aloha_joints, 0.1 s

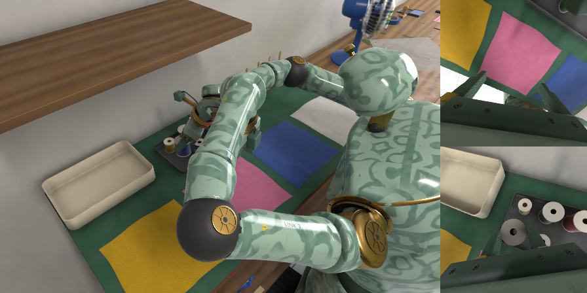R joints 128 -7 -91 67 -130 90 -147, 670 128 886, 51 16 -84, 31 -95 1, 47. L joints 151 43 -95 119 164 -117 115, 453 165 949, 0 0 -100, 0 -100 0, 110. Torso joints 92. Base. Camera 229 608 1480, 38 -61 -69, -85 -53 0
[2.641, 0.758, -1.661, 2.070, 2.854, -2.046, 2.006, 1.00, 2.230, -0.121, -1.595, 1.175, -2.267, 1.563, -2.566, 0.43, 0.092, 0.000, 0.000, 0.000]

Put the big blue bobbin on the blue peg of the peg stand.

[2.640, 0.757, -1.661, 2.069, 2.854, -2.046, 2.006, 1.00, 2.302, -0.080, -1.578, 1.188, -2.224, 1.614, -2.602, 0.40, 0.092, 0.000, 0.000, 0.000]
